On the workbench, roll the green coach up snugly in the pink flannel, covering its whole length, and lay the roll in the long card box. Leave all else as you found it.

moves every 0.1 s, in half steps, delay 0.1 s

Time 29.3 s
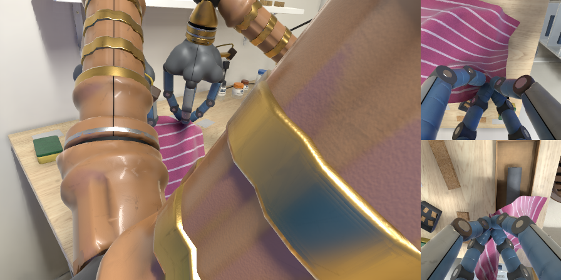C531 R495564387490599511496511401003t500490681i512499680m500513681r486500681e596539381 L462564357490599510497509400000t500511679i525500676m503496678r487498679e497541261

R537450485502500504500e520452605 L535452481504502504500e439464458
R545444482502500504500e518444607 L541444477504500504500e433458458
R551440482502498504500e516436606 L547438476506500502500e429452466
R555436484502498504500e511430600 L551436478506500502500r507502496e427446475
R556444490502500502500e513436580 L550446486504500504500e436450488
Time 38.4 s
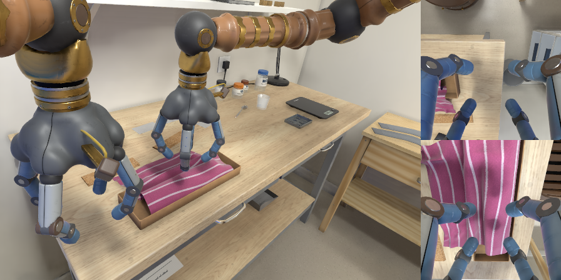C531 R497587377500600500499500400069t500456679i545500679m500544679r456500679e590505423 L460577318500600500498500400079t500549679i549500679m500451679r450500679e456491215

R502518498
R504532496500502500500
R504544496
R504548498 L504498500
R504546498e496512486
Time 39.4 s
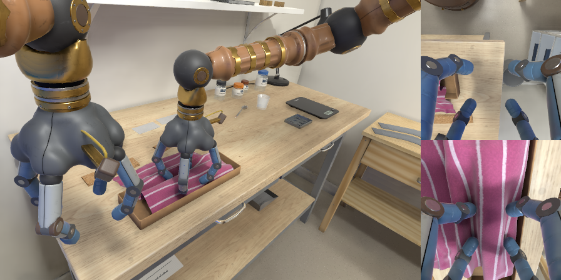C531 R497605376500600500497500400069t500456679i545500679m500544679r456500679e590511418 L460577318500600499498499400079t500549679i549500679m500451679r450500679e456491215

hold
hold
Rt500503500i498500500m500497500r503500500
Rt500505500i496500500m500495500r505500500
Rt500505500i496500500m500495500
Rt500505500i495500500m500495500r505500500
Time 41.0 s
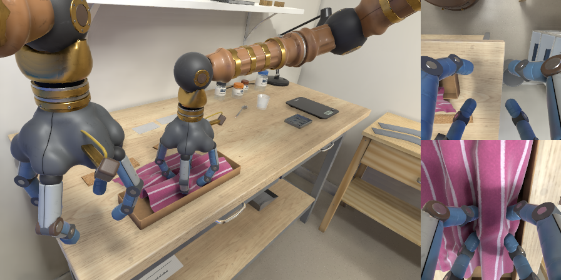C531 R497606376500600500497500400053t500464679i538504680m504537680r467496679e590511417 L460577318500600499498499400079t500549679i549500679m500451679r450500679e456491215

hold
hold
R504490498
R504478498
R506462498
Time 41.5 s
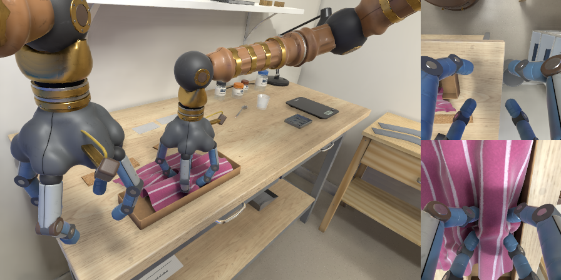C531 R497604376500600500497500400050t500465679i537506679m504534679r468493678e590511417 L460577318500600499498499400079t500549679i549500679m500451679r450500679e456491215

R508446498
R512434496
R516428493
R522422493
R528418493e503472526
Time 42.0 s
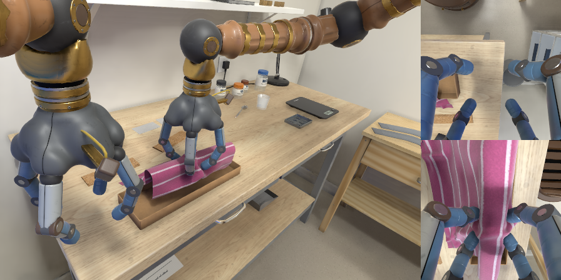C531 R500588375499600500497500400049t500465679i536507679m505534679r468493678e592508422 L460577318500600499498499400079t500549679i549500679m500451679r450500679e456491215

R534414493
R538412493
R538416493
R534426493
R524446495
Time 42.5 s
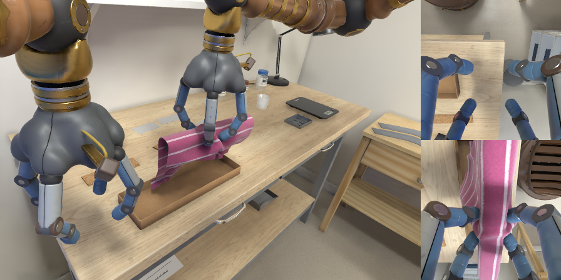C531 R508565373499600500497500400049t500465679i536507679m505534679r468493678e596501429 L460577318500600499498499400079t500549679i549500679m500451679r450500679e456491215

R516468497
R508484500 L502498500
R504494500
hold
hold
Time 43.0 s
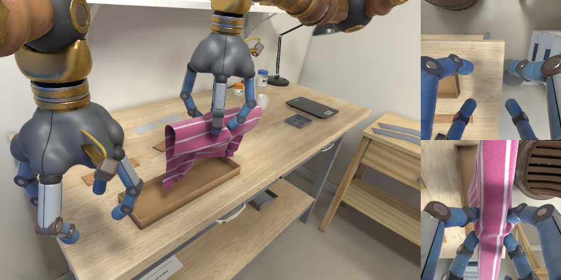C531 R511559372499600500497500400049t500465679i536507679m505534679r468493678e597499431 L460577318500600499498499400079t500549679i549500679m500451679r450500679e456491215

hold
hold
hold
R504498500
hold
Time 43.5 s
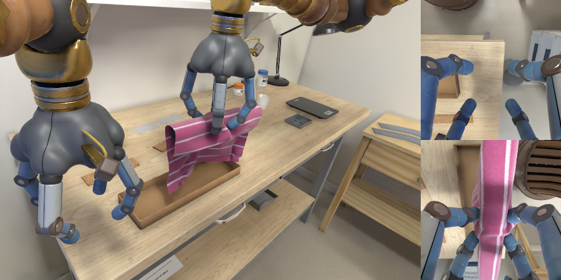C531 R511559372500600500497500400049t500465679i536507679m505534679r468493678e597499431 L460577318500600499498499400079t500549679i549500679m500451679r450500679e456491215

hold
hold
hold
hold
R504498500
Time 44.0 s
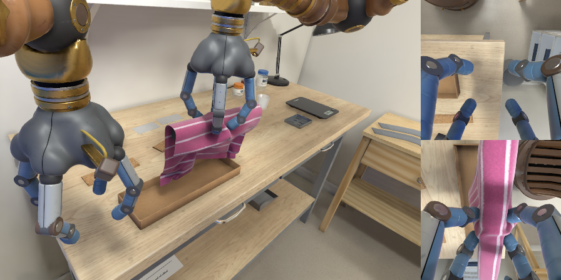C531 R511559372500600500497500400049t500465679i536507679m505534679r468493678e597499431 L460577318500600499498499400079t500549679i549500679m500451679r450500679e456491215

hold
hold
hold
hold
R516498509
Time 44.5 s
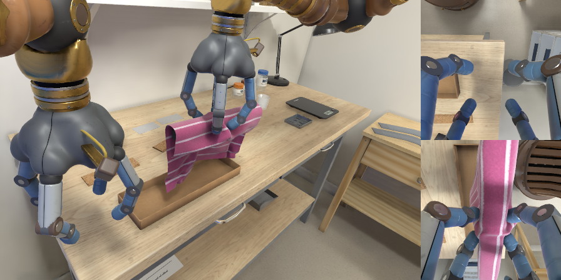C531 R511559372500600500497500400049t500465679i536507679m505534679r468493678e597499431 L460577318500600499498499400079t500549679i549500679m500451679r450500679e456491215

R531498521
R553496538e553492524
R572496554
R584494561
R588494563
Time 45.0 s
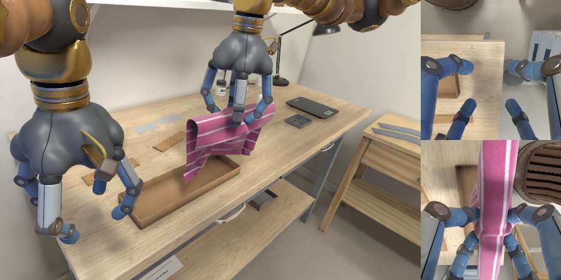C531 R524558382499600500497500400049t500466679i536507679m505534679r468493678e610498436 L460577318500600500498500400079t500549679i549500679m500451679r450500679e456491215

R586496565
R584496565
R584496565
R586494565
R588494565
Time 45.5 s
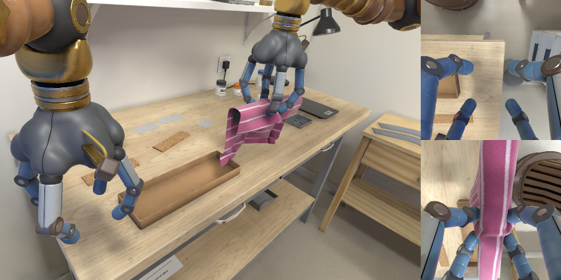C531 R547557400499600500497500400049t500466679i536507679m505534679r468493678e641495440 L460577318500600500498500400079t500549679i549500679m500451679r450500679e456491215

R586496565
R582498565
R572502564
R546514562
R516530561
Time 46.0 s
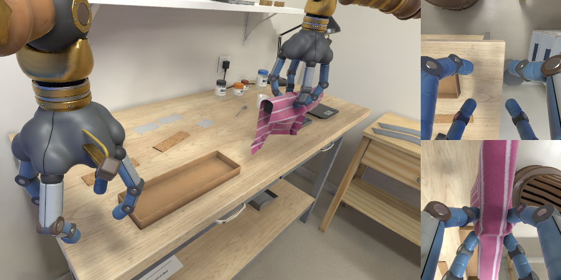C531 R569558418499600500497500400049t500466679i536507679m505534679r469493678e670487438 L461577318500600499498499400079t500549679i549500679m500451679r450500679e456491215

R484548559502500498500
R460562555
R450570552
R452576548
R456578546
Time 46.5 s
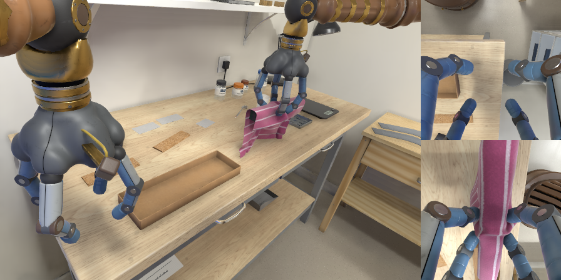C531 R561574434500600499497499400048t500466679i536507679m505534679r468493678e666489438 L460577318500600499498499400079t500549679i549500679m500451679r450500679e456491215

R457578544
R459574541
R457570542
R457564544
R457556542
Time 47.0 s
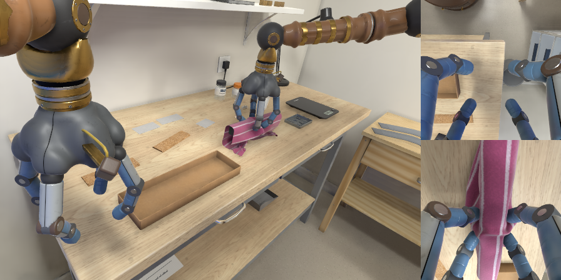C531 R549595447501600499497499400048t500466679i536507679m505534679r468493678e651497438 L461577318500600499498499400079t500549679i549500679m500451679r450500679e456491215

R459540541e440508500
R463526535e446500502
R473514525
R482504515
R492498508
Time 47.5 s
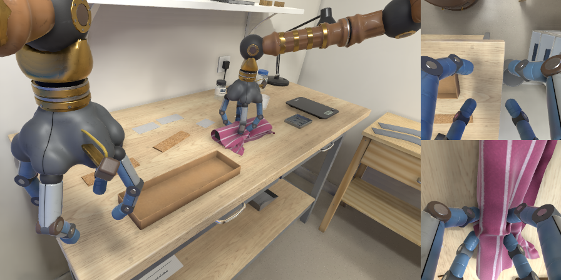C531 R539605457500600500497500400048t500466679i536507679m505534679r468493678e637499437 L460577318500600499498499400079t500549679i549500679m500451679r450500679e456491215

hold
hold
hold
R502500498
hold
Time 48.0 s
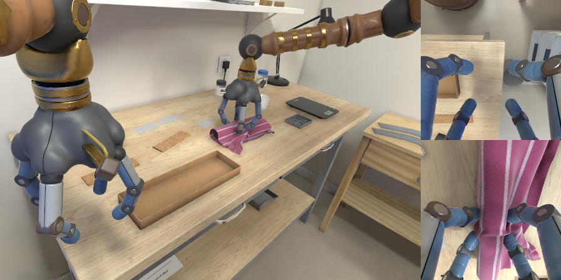C531 R539604458500600500497500400048t500466679i536507679m505534679r468493678e636499438 L460577318500600499498499400079t500549679i549500679m500451679r450500679e456491215

R500500498
hold
R502498498
hold
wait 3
R502486498
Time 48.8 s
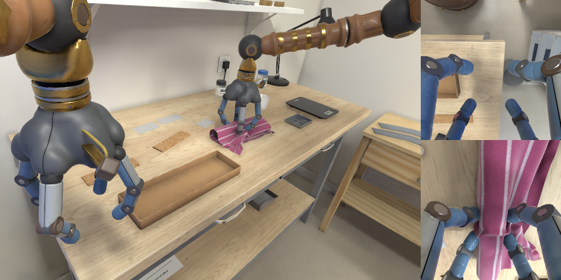C531 R539605458500600500497500400048t500466679i536507679m505534679r468493678e636500437 L460577318500600499498499400079t500549679i549500679m500451679r450500679e456491215

R502472500
R500448500
R500428502
R500412504
R498406504e503456524
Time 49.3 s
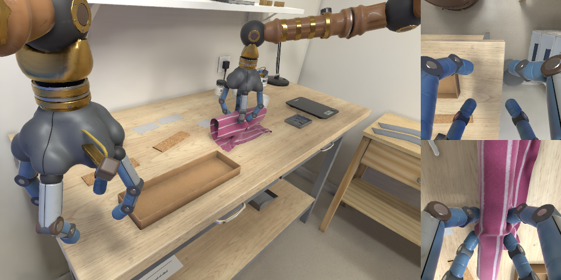C531 R538592458500600501497501400048t500466679i536507679m505534679r469493678e638495440 L460577318500600499498499400079t500549679i549500679m500451679r450500679e456491215

R496402504e499450526
R498406502
R510434490
R521470477
R539514463
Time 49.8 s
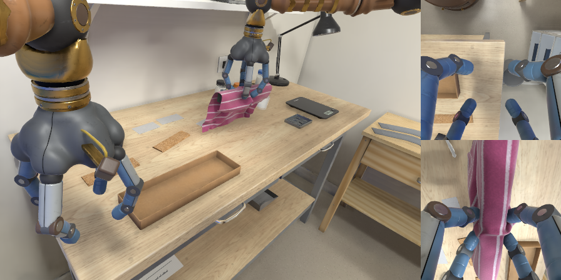C531 R539570457500600501497501400048t500466679i536507679m505534679r468493678e641485445 L460577318500600499498499400079t500549679i549500679m500451679r450500679e456491215

R550548450
R554564444
R552568444e539534477
R550566446
R550560448
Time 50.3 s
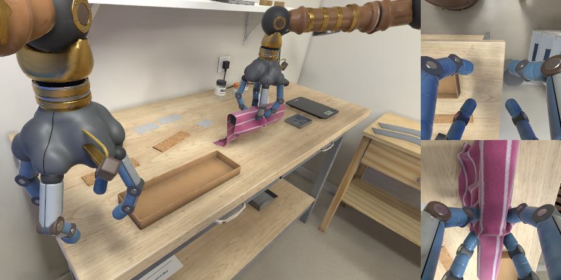C531 R552585443500600501497501400048t500466679i536507679m505534679r468493678e653492440 L461577318500600499498499400079t500549679i549500679m500451679r450500679e456491215

R548552448
R546546454
R533544467
R519544479
R506542494
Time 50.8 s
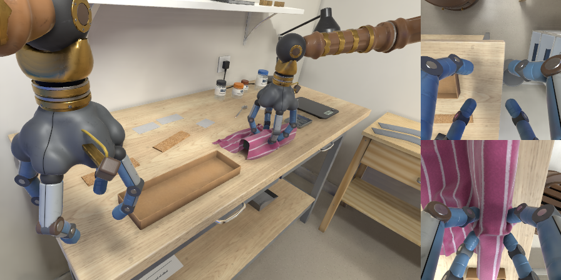C531 R562599432500600501497501400048t500466679i536507679m505533679r468493678e663500433 L461577318500600499498499400079t500549679i549500679m500451679r450500679e456491215

R496536506
R494526506
R496514504
R500506500
hold
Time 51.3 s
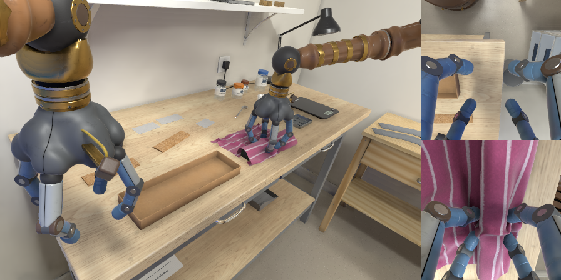C531 R561607433500600500497500400048t500466679i536507679m505534679r469493678e661503431 L460577318500600499498499400079t500549679i549500679m500451679r450500679e456491215

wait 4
Ri486496495m496488495r511504496
Rt500503498i493496497m496495497r503504498
Rt500494499i503496499m496505499r493504500
Rt500490500i509493500m496511500r487507501
Rt500490501i510492501m495511501r487508502
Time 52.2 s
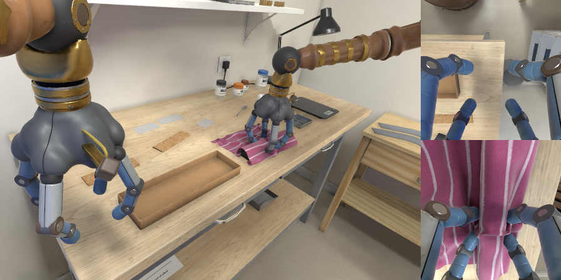C531 R561607433500600500497500400051t500464678i536507678m505534678r467493678e661504431 L460577318500600499498499400079t500549679i549500679m500451679r450500679e456491215

Rm496509501r490505501
Rt500499500i502498500m498503500r497501500
hold
R502496500i499501500m501499500
R502488500
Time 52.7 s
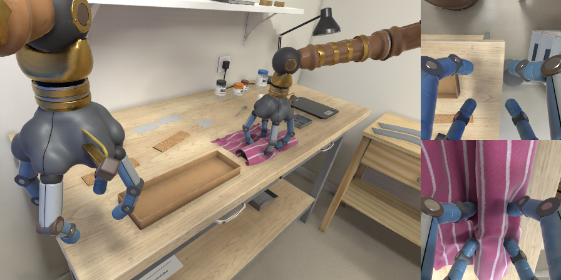C531 R562607433500600500497500400071t500455679i545499679m499545679r454500679e661504431 L460577318500600499498499400079t500549679i549500679m500451679r450500679e456491215

R502476500
R500462500
R494454506
R481462521
R465478533
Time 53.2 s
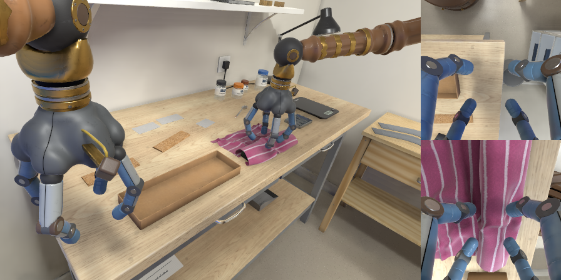C531 R561599434500600501497501400070t500455679i544500679m500545679r455500679e662500433 L460577318500600499498499400079t500549679i549500679m500451679r450500679e456491215

R456494548
R454510550
R459528543
R471536533
R483528521
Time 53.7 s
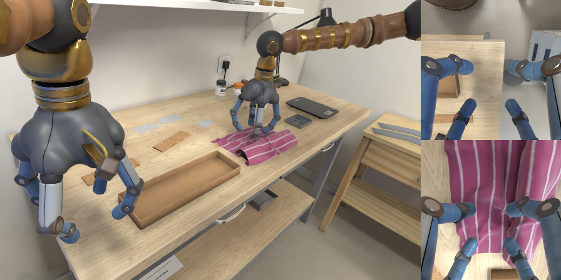C531 R549600446500600500497500400070t500455679i544500679m500545679r455500679e649500436 L460577318500600499498499400079t500549679i549500679m500451679r450500679e456491215

R490518510
hold
hold
hold
R502500500
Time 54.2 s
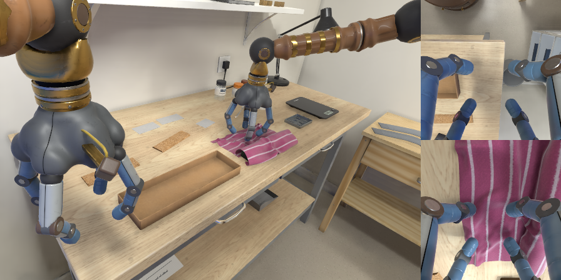C531 R547605449500600500497500400070t500455679i544500679m500545679r455500679e645501436 L460577318500600499498499400079t500549679i549500679m500451679r450500679e456491215

Rt500496500i504500500m500504500r497500500
R498500504t500491500i510500500m500509500r491500500
R494498508t500486500i515500500m500514500r486500500
R488498514t500484500i517500500m500517500r483500500
R485500521t500484500i516500500m500517500r484500500
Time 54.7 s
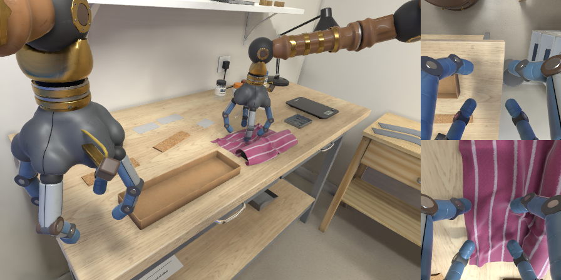C531 R545605450500600500497500400093t500443679i556500679m500556679r444500679e644501436 L460577318500600499498499400079t500549679i549500679m500451679r450500679e456491215

R483500525
R481498527
R481498525
R483500525
R483500523
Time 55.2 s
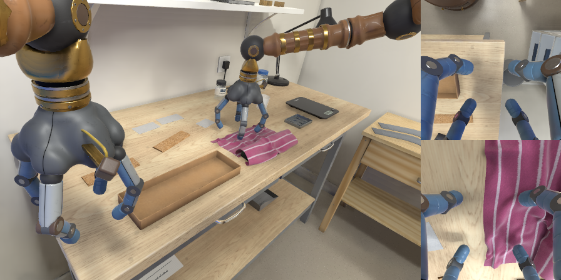C531 R540605458500600500497500400120t500430679i569500679m500569679r431500679e637500437 L460577318500600499498499400079t500549679i549500679m500451679r450500679e456491215

R487504520
R490510514
R494518510
R494520506
R490516504e474500499
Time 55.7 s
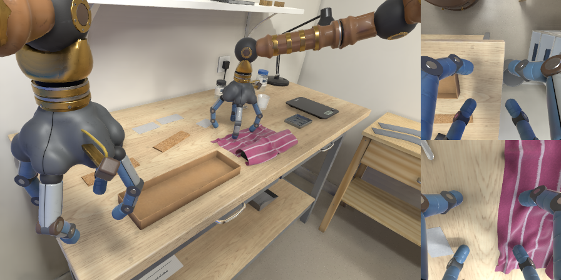C531 R536609462500600500497500400120t500430679i569500679m500570679r431500679e631501437 L460577318500600499498499400079t500549679i549500679m500451679r450500679e456491215

R484508509500498500500
R476506511500496500500i500499500
R472506513502496502500r497499500
R472506513m499499500
R472506513502498502500i498499500m498499500r496499500
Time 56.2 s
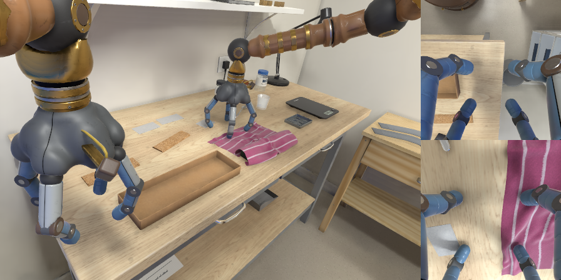C531 R530609465500600500499500400121t500430679i571501679m501571679r432500678e624500437 L460577318500600499498499400079t500549679i549500679m500451679r450500679e456491215

R476506511502496502500r496499501
R484506507i497498500
R492506504
R496506500
Ri497499501m498498501r496499501
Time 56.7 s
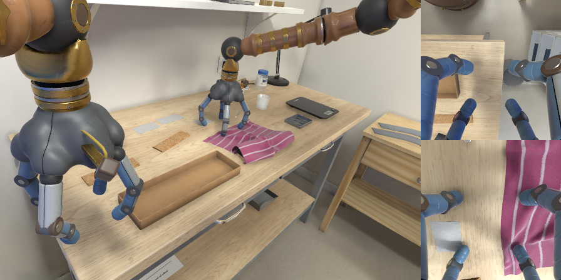C531 R525609468500600500501500400120t500430679i570500678m500570679r431500679e617499437 L460577318500600499498499400079t500549679i549500679m500451679r450500679e456491215

hold
R502506500
hold
R502504498r498500500
R502494498
R504484492i498501501m498499500
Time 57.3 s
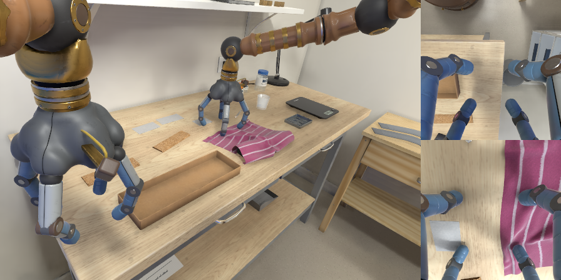C531 R525609468500600500501500400120t500430679i569499679m500570679r429499679e617499437 L460577318500600499498499400079t500549679i549500679m500451679r450500679e456491215

R511476474500502500500i501501500m500500499r501500500
R516478453500506500500m501501500r502500500
R522488437500508500500m502501500e530506499
R524498429500508500500m501501500e530510495
R522506433500506500500e522516491
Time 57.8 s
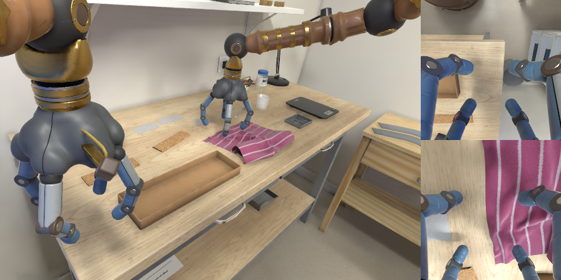C531 R528605459500600501498501400119t500430679i569500679m499569679r429499679e625499437 L460577318500600499498499400079t500549679i549500679m500451679r450500679e456491215

R516512447498504500500e512518490
R509520472498504500500e500514490
R502522488
R496516492500498498500
R490508492500496500500
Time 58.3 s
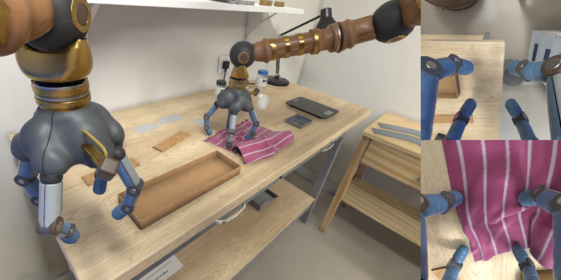C531 R531609447500600500493500400120t500430679i569500679m500570679r429499679e629503435 L460577318500600499498499400079t500549679i549500679m500451679r450500679e456491215

R486506490r500501500
R484506489500498500500i499501500
R484506489500496500500r499502500
R486506490i498501500m499502500r498502500
R490506494m498502500
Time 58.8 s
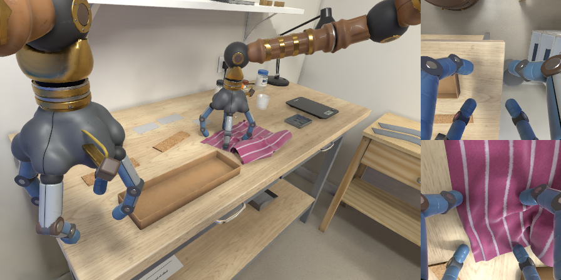C531 R527609445500600500496500400119t500430679i571500679m501569679r432499679e624503435 L460577318500600499498499400079t500549679i549500679m500451679r450500679e456491215

R496506496r497502500
Ri497501500r496502501
Rm499501501r495502501
R500506498
hold
Rr495501501
hold
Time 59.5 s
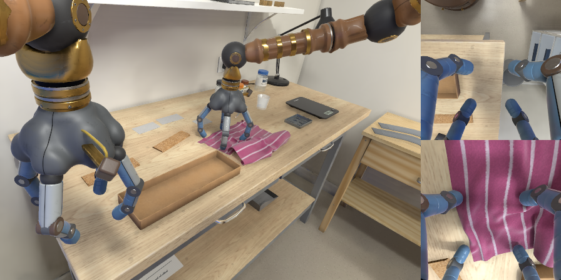C531 R525609444500600499497499400120t500430679i570500679m500570679r431500679e623503434 L460577318500600499498499400079t500549679i549500679m500451679r450500679e456491215

R502500498t500505500i494500500m499495500r504500500
R500492500t500511500i489500500m500489500r511500500
R502474500t500512500i488500500m500488500
R508454494t500512500i488500500m500488500r512500500
R520446485t500512500i488500500m500488500r512500500
R535448473t500512500i488500500m500487500r512500500
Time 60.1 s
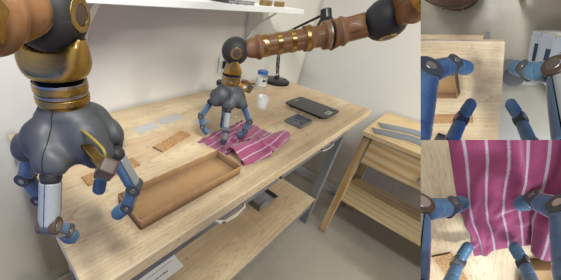C531 R525604444500600500497500400094t500444679i557500679m500558679r442500679e625502436 L460577318500600499498499400079t500549679i549500679m500451679r450500679e456491215

R551458468500502500500t500502499i498500499m500497499r503500499e550488510
R565476476500504500500t500505498i493500498m500492498r507500498e560494506
R577490483498506500500t500503500i496500500m500496500r504500500e568500498
R582496485498508498500t500502500i498500500m500497500r502500500
R582498487498508498500t500504499i495500499m500494499r506500499
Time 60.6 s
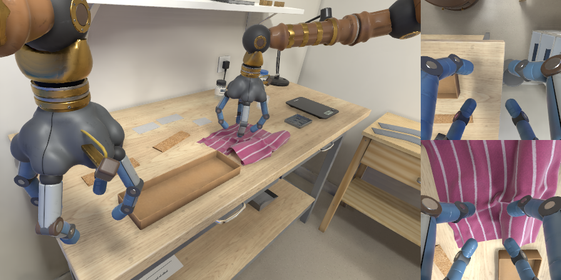C531 R540595437499600501494501400070t500455678i545500678m500545678r454500678e642500437 L460577318500600499498499400079t500549679i549500679m500451679r450500679e456491215

R578500487498506500500t500499501i502500501m500501501r499500501
R564500490498504500500t500502500i498500500m500497500r503500500
R544498492500504498500t500499501i501500501m500502501r499500501
R526498495
R510500498
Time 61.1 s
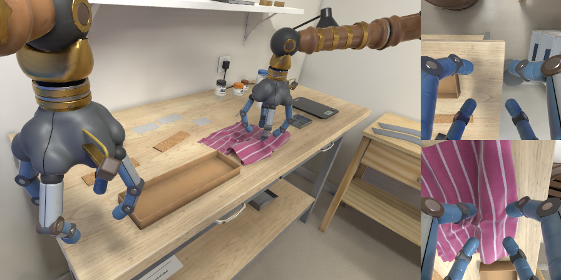C531 R558595434499600501488501401066t500457678i544500678m500542679r457500678e660500434 L461577318500600499498499400079t500549679i549500679m500451679r450500679e456491215

hold
hold
hold
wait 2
R504498500
hold
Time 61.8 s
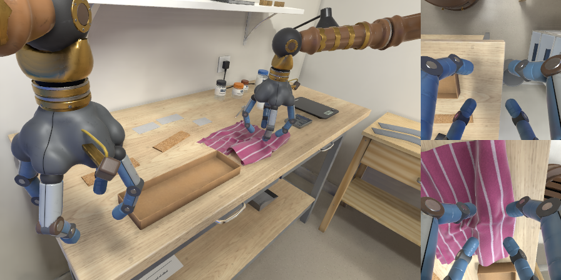C531 R559595434500600501488501401068t500456679i545500678m500544679r456500679e661499434 L460577318500600499498499400079t500549679i549500679m500451679r450500679e456491215

R502498500
hold
hold
R500518502500504500500
R498540504500508500500
R498546502
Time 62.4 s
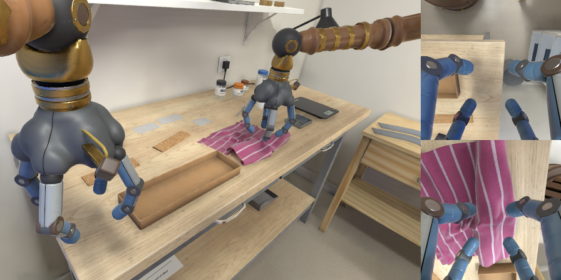C531 R559596434500600501486501401068t500456679i545500678m500544679r456500679e660500433 L460577318500600499498499400079t500549679i549500679m500451679r450500679e456491215

R500542498
R502532498
R502520498
hold
hold
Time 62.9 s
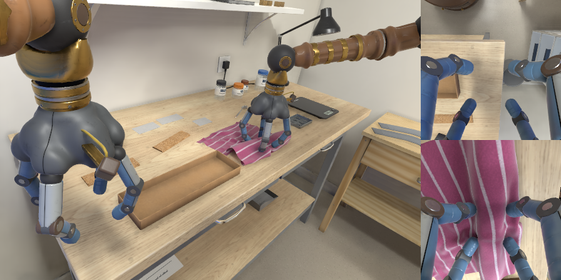C531 R559607435500600500484500401068t500456679i545500678m500544679r456500679e658505431 L460577318500600499498499400079t500549679i549500679m500451679r450500679e456491215

Rt500503500i498500500m500497500r502500500
R502500500t500505500i496500500m500495500r505500500
Rt500505500m500495500
Rt500505500i496500500m500495500r505500500
Rt500505500i496500500m500494500r505500500
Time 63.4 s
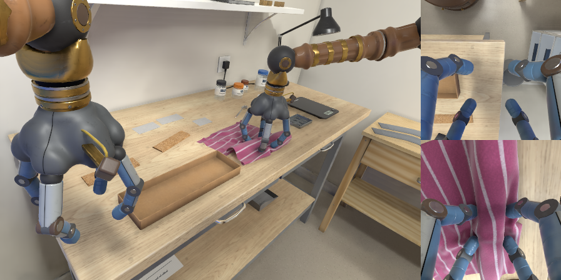C531 R559607435500600500484501401060t500461679i541500679m500540679r459500679e658505431 L460577318500600499498499400079t500549679i549500679m500451679r450500679e456491215

Rt500506500i495500501r506500500
Rt500506499i495499500m499493499r506500499
Rt500502499i493499499m499497499r507501499
Rt500501499i492498499r508501499
Rt500504499i496498499m498495499r503502499
Rt500507498i492498497m498491497r507502497
Rt500510497i488498495m498486495r512502495
Rt500512496i485498494m498483494r515502494
